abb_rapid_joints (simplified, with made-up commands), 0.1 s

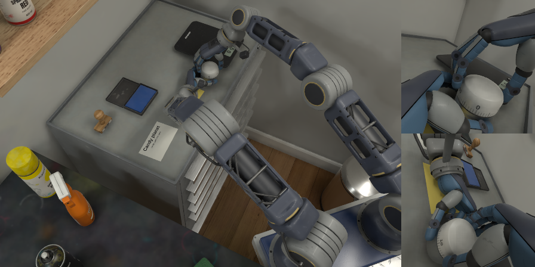R joints -15 66 9 30 26 67 -68, 849 168 55, 0 0 -100, 20 98 0, 56, tips 13 5 105, 18 75 105, 3 74 105, -11 72 102. L joints 34 55 20 90 98 46 -70, 845 172 22, 22 -91 -35, -97 -24 0, 55, tips 13 -6 104, 20 -74 105, 5 -75 105, -8 -36 47. Torso joints 460. Camera 75 452 974, 50 -16 -85, -31 -95 0
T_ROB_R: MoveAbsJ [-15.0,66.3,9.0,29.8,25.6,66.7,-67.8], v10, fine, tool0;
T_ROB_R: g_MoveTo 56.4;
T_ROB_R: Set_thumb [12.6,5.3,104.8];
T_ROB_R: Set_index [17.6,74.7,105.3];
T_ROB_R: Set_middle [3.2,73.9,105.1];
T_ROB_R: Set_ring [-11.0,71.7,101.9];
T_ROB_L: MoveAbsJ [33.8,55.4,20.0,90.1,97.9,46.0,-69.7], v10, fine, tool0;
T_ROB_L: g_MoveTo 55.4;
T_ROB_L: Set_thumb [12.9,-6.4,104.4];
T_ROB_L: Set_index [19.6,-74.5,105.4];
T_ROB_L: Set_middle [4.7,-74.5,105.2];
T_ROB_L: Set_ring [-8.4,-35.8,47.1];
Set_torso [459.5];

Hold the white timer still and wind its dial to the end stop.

T_ROB_R: MoveAbsJ [-15.1,65.3,8.8,32.1,25.7,64.8,-66.9], v100, fine, tool0;
T_ROB_R: g_MoveTo 39.9;
T_ROB_R: Set_thumb [16.6,49.3,92.7];
T_ROB_R: Set_index [16.6,49.7,103.3];
T_ROB_R: Set_middle [3.3,61.9,104.1];
T_ROB_R: Set_ring [-11.0,72.7,101.9];
T_ROB_L: MoveAbsJ [33.8,55.4,19.9,90.1,97.8,46.1,-69.6], v10, fine, tool0;
T_ROB_L: g_MoveTo 40.5;
T_ROB_L: Set_thumb [15.0,-34.8,99.5];
T_ROB_L: Set_index [18.8,-59.7,104.6];
T_ROB_L: Set_middle [4.4,-60.3,103.2];
T_ROB_L: Set_ring [-8.4,-35.0,47.4];
